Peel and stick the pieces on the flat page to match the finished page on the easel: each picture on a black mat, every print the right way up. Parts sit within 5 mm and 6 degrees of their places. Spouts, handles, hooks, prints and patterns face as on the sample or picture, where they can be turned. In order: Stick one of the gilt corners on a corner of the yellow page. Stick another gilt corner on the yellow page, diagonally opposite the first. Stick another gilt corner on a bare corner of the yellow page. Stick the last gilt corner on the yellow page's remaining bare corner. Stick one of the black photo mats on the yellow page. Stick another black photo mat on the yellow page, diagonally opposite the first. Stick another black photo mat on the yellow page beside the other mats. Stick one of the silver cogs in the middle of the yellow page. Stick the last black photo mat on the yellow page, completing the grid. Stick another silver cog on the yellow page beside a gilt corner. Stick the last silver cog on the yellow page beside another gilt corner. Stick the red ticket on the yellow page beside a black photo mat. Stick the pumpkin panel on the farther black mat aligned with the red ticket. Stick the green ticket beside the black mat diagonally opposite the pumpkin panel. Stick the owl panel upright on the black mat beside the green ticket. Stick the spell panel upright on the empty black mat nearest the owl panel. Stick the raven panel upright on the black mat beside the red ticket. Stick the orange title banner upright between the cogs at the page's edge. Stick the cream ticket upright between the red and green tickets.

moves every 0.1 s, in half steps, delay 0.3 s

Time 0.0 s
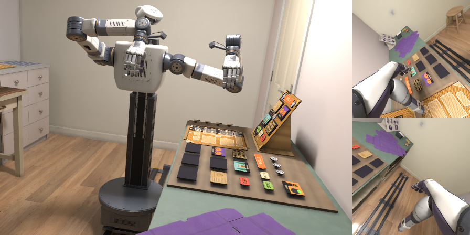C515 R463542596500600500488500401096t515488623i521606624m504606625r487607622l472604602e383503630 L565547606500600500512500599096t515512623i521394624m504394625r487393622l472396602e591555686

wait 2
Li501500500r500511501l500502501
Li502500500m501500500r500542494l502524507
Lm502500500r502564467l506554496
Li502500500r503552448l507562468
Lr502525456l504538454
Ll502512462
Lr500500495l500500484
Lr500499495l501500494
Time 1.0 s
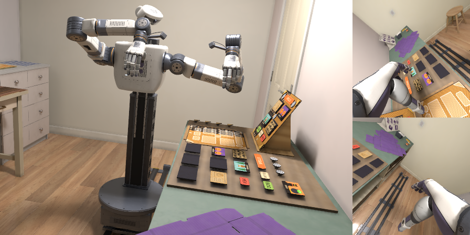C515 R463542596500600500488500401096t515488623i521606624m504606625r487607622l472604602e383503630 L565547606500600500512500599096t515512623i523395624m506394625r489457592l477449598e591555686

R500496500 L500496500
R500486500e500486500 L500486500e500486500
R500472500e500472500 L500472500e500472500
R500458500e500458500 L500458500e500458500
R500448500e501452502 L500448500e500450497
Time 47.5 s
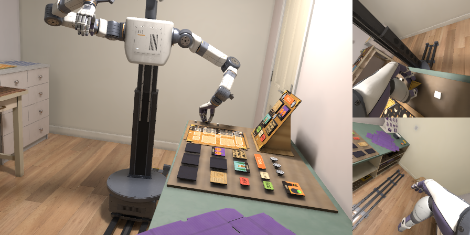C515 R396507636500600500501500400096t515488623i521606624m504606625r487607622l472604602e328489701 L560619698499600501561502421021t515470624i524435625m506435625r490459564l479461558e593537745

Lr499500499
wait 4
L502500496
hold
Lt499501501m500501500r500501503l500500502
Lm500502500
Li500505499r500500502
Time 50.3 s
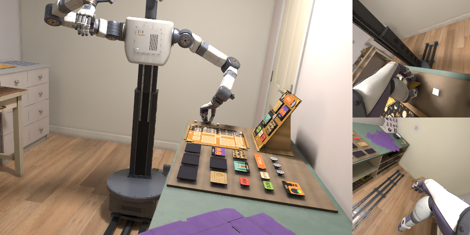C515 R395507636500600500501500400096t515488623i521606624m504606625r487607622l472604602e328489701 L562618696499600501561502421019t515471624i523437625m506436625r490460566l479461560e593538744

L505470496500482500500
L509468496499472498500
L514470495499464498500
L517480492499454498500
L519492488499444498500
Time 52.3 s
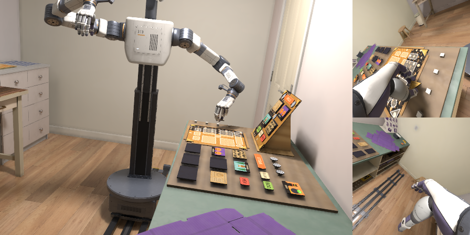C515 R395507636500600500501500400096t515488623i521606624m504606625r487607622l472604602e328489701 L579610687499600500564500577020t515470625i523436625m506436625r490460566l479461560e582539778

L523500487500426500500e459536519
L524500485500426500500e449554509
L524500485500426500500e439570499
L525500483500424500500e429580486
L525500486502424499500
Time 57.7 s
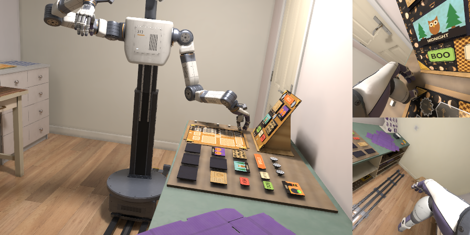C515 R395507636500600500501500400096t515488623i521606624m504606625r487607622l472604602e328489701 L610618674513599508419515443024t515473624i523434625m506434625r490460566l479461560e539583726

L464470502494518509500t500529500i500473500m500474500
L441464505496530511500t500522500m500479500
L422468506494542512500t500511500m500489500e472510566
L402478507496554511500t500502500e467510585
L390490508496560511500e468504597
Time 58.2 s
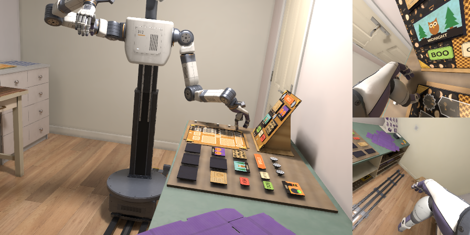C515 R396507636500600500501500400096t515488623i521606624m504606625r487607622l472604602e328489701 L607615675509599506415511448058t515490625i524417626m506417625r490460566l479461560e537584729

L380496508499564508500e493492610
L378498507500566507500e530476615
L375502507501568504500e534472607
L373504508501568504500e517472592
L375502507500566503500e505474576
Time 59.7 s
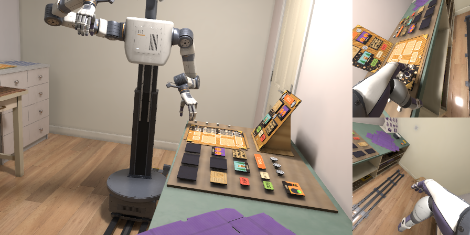C515 R395507636500600500501500400096t515488623i521606624m504606625r487607622l472604602e328489701 L526610680500600500443500582079t515500625i524406625m506406625r490460566l479461560e538574778

L496500501
hold
hold
hold
hold
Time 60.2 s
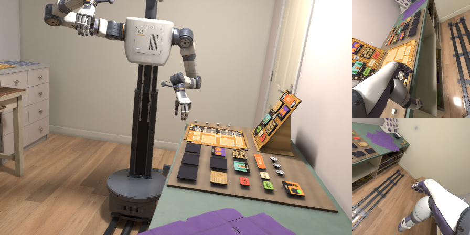C515 R395507636500600500501500400096t515488623i521606624m504606625r487607622l472604602e328489701 L519610680500600500454500589079t515500625i524406625m506406625r490460566l479461560e540574779

L502500499
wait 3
R502500499 B501500501
B504500503
B509499506
L502502499 B514498510
B519497513
B524496516
B529495519
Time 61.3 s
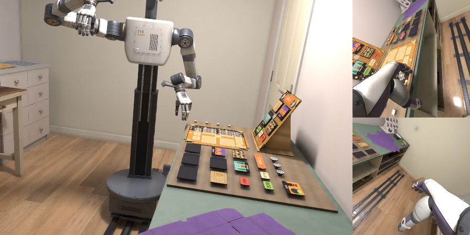C515 R397507634500600500502500400096t515488623i521606624m504606625r487607622l472604602e329489698 L519610679500600499453501588079t515500625i524406625m506406625r490460566l479461560e539574778

B534494523
B538493526
B542491529
B546489531
B550488534
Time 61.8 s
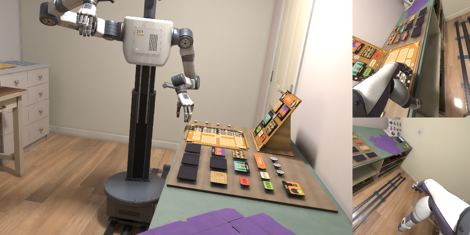C515 R402507617500600500508500400096t515488623i521606624m504606625r487607622l472604602e331489676 L522610670500600499448501585079t515500625i524406625m506406625r490460566l479461560e536574769

B553485535
B557482538
B561480540
B563477542
B565474544
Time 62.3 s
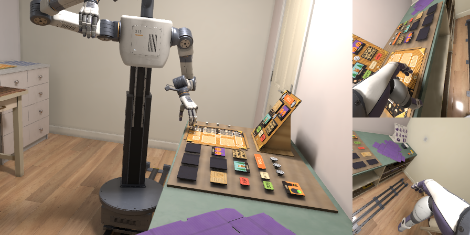C515 R414507586500600500520500402096t515488623i521606624m504606625r487607622l472604602e336489637 L527610652500600499438500579079t515500625i524406625m506406625r490460566l479461560e529574753

B565472545
B567468546
B567465546
B568462547
B565460547
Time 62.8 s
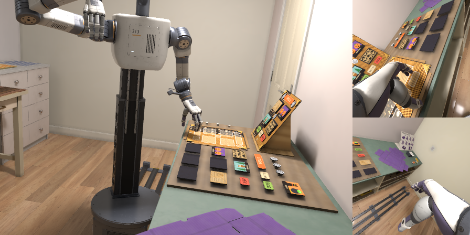C515 R430507547500600500535500406096t515488623i521606624m504606625r487607622l472604602e345489585 L532610629500600499427500568079t515500625i524406625m506406625r490460566l479461560e518574729

B564458547
B563455548
B560454547
B558453547
B555452545
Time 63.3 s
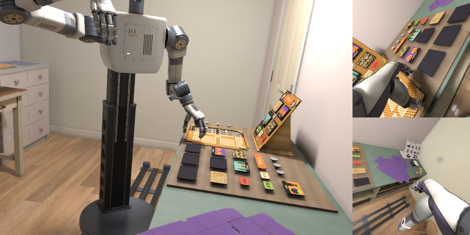C515 R448507505500600500550500414096t515488623i521606624m504606625r487607622l472604602e358489528 L534610604500600499416500555079t515500625i524406625m506406625r490460566l479461560e504574700

B552451544
B549451543
B545452542
B540454539
B537455537
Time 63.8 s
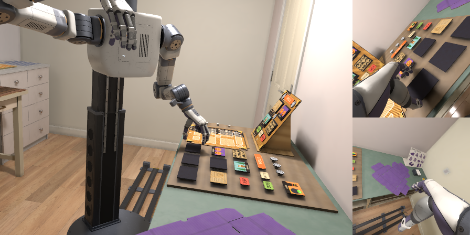C515 R466507469500600500564500423096t515488623i521606624m504606625r487607622l472604602e373489477 L534610581500600500408500540079t515500625i524406625m506406625r490460566l479461560e488574671

B534457535
B530459533
B526462530
B523466527
B519470524
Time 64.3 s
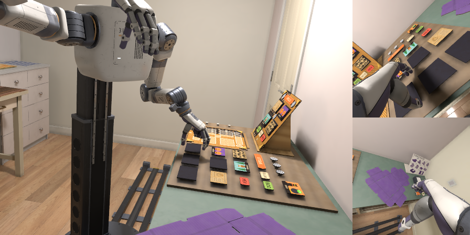C515 R481507442500600500574500433096t515488623i521606624m504606625r487607622l472604602e388489437 L532610563500600500404500527079t515500625i524406625m506406625r490460566l479461560e474574645

B516473522
B514476519
B512480516
B509484512
B506489509
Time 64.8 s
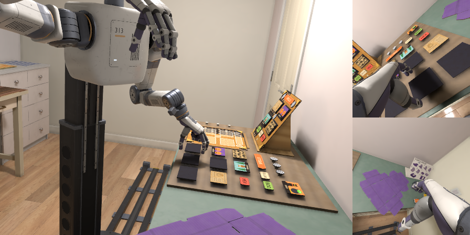C515 R490507427500600500580500440096t515488623i521606624m504606625r487607622l472604602e398489412 L530610551500600500401500517079t515500625i524406625m506406625r490460566l479461560e464574628

B503493505
hold
R498498504
hold
hold
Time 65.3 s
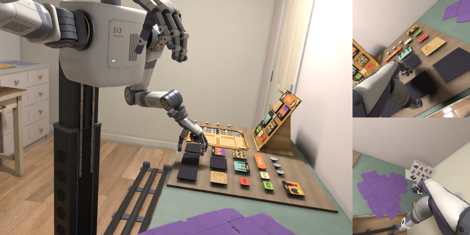C515 R495507420500600500583500444096t515488623i521606624m504606625r487607622l472604602e403489402 L529610547500600500401500513079t515500625i524406625m506406625r490460566l479461560e460574621

hold
hold
hold
hold
hold
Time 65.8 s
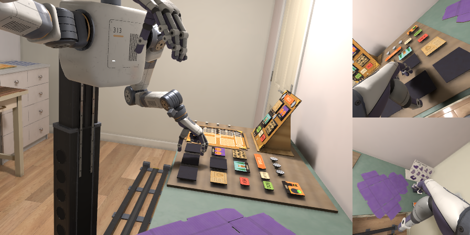C515 R494507421500600500583500444096t515488623i521606624m504606625r487607622l472604602e403489402 L529610547500600500401500513079t515500625i524406625m506406625r490460566l479461560e460574621

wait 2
L501502502
L501514502
L501526502
L500540500
L500542500
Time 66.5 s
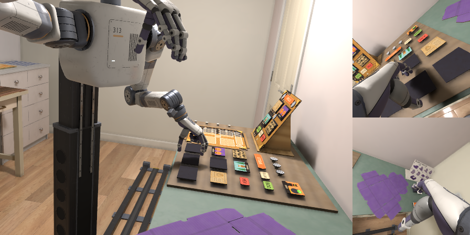C515 R494507421500600500583500444096t515488623i521606624m504606625r487607622l472604602e403489402 L529610547500600500401500513079t515500625i524406625m506406625r490460566l479461560e460574620

L500530500
L500512500
hold
Lt500496500i500505500m500505500
L500500500
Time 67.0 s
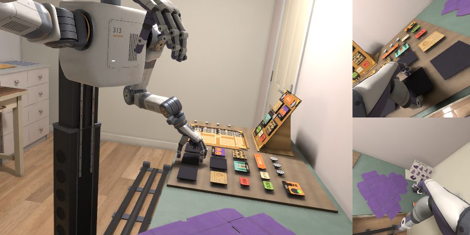C515 R494507421500600500583500444096t515488623i521606624m504606625r487607622l472604602e403489402 L529618547500600500401500513079t515500625i524406625m506406625r490460566l479461560e459573621

Lt500499500i500501500m500501500
Lr500500499l500500499
Lr500500498
L494500499t500499500i500502500m500501500
L491500502l500500499
L491500502
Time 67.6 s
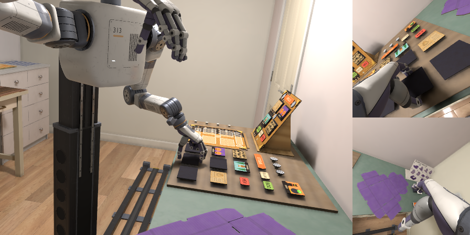C515 R494507421500600500583500444096t515488623i521606624m504606625r487607622l472604602e403489402 L529618547500600500401500513075t515498625i524408625m506408625r490460566l479461560e459573621

Lt500499500
Li500501500m500501500
Li500502500r500500501l501500501
Lt500499500
Lt500496500i500504500m500505500
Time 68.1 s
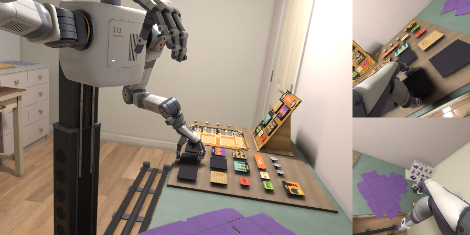C515 R494507421500600500583500444096t515488623i521606624m504606625r487607622l472604602e403489402 L528618547500600500401500513073t515497625i524410625m506409625r490460565l478461558e457573621

Ll500500501
Lt500499500i500501500m500500499
Li500501500m500498500l500500499
Lm500498500r500499499
L500502500t500498500i500502500m500501500
L500504500
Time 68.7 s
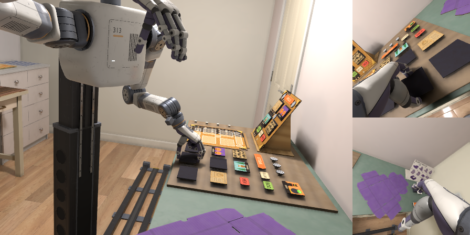C515 R494507421500600500583500444096t515488623i521606624m504606625r487607622l472604602e403489402 L528618547500600500401500513067t515495624i523413625m506413625r490460566l479461560e457573621

L500504500
hold
hold
L501494502
L504486505
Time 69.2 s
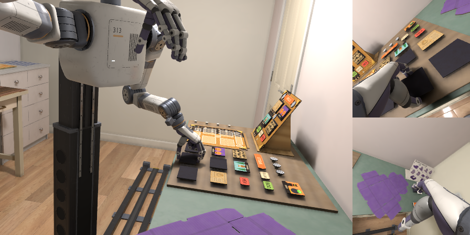C515 R494507421500600500583500444096t515488623i521606624m504606625r487607622l472604602e403489402 L528619547500600500401500513067t515495624i524413625m506412625r490459565l479461558e457573621

L512474516
L522468529
L533466547e529480541
L544470562e535472553
L556478580e538458567
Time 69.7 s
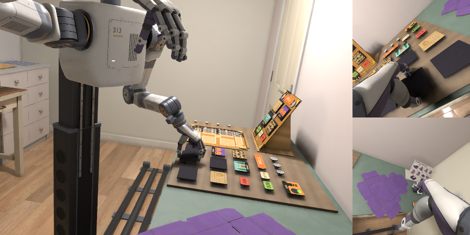C515 R494507421500600500583500444096t515488623i521606624m504606625r487607622l472604602e403489402 L529617548500600500401500513067t515495624i524414625m506412625r490459565l479461558e458572622

L564488592e535448569
L569496598e533440570
L571498600e533438563
L572500601e531438557
L571500604e529438551
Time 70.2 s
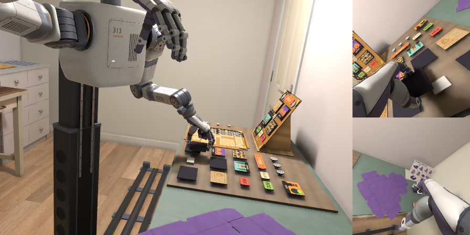C515 R494507421500600500583500444096t515488623i521606624m504606625r487607622l472604602e403489402 L540610564500600500401500513067t515495624i524414625m506412625r490459565l479461558e466564635

L573500606e528440544
L571498604e532442539
L572498601502498499500e534444535
L571500600
L568502596e530466517
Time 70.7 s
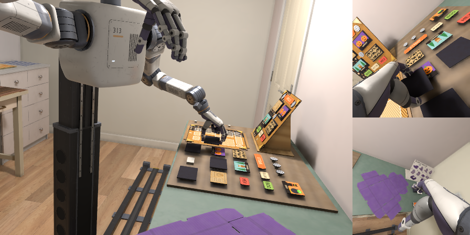C515 R494507421500600500583500444096t515488623i521606624m504606625r487607622l472604602e403489402 L557610589500600500401500513067t515495624i524414625m506412625r490459565l479461558e473549649

L561504587e522484506
L550512573e521492501
L539522555
L526532538
L515534524
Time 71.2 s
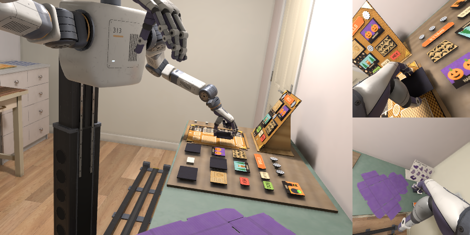C515 R494507421500600500583500444096t515488623i521606624m504606625r487607622l472604602e403489402 L574611613500600500401500513067t515495624i524414625m506412625r490459565l479461558e481538655

L507530512t501499500
L502524503
hold
hold
hold
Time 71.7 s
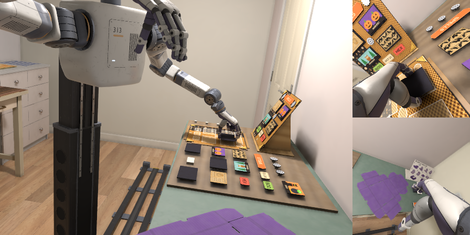C515 R494507421500600500583500444096t515488623i521606624m504606625r487607622l472604602e403489402 L580617622500600500401500513067t515495624i524414625m506412625r490459565l479461558e486538655

L500500500t500499500
hold
hold
hold
hold
hold
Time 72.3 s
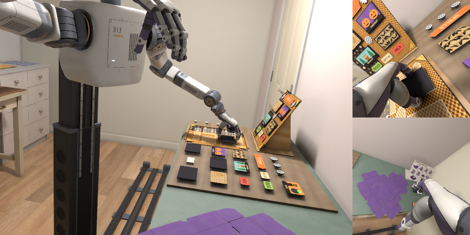C515 R494507421500600500583500444096t515488623i521606624m504606625r487607622l472604602e403489402 L580619622500600500401500513067t516495624i524414625m506412625r490459565l479461558e486539654

L499500498
Lt499498500
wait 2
L498502501t500499500
L498504501498500501500
Li500501500
Lt500501500i500499500m500499500
Lt500503500i500496500m500496500
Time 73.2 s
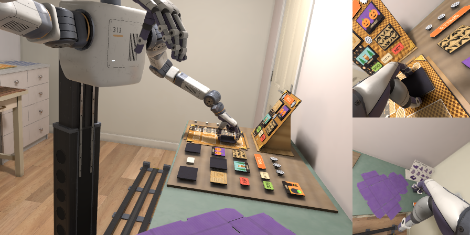C515 R494507421500600500583500444096t515488623i521606624m504606625r487607622l472604602e403489402 L580619621500600500401500513067t515495624i524414625m506412625r490459565l479461558e486539654

Lt500504500
hold
Lt500501500i500498500r500500501l500500501
L500494500
L503488500
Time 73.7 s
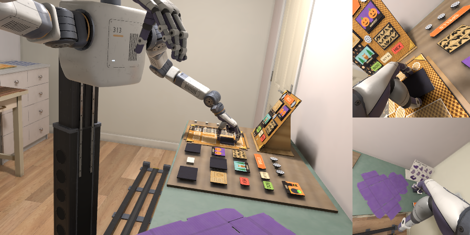C515 R494507421500600500583500444096t515488623i521606624m504606625r487607622l472604602e403489402 L580619621500600500401500513072t515497624i524410625m506409625r490459565l479461558e486539654

L514486499500500497500
L529488498499500496500
L542494499500500493500
L549498498500500493500
L546504498500500493500
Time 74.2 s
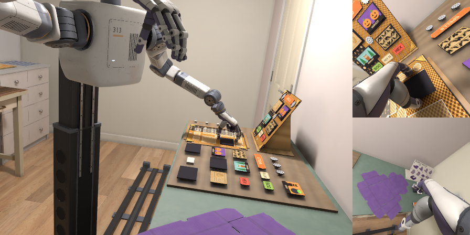C515 R494507421500600500583500444096t515488623i521606624m504606625r487607622l472604602e403489402 L581618622500600500401500513075t515498624i524409625m506409625r490459566l478461559e486539655

L536508498
L520512500499500496500
L507514500
hold
Lt501498500
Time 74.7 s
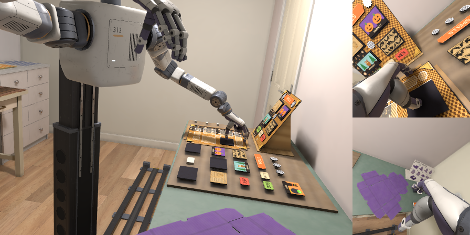C515 R494507421500600500583500444096t515488623i521606624m504606625r487607622l472604602e403489402 L591618621505600499401505513075t515498624i524409625m506409625r490459566l478461559e493541653

hold
hold
L496502501
L494494495501500502500t502500501i500498500m500498500
L488482484
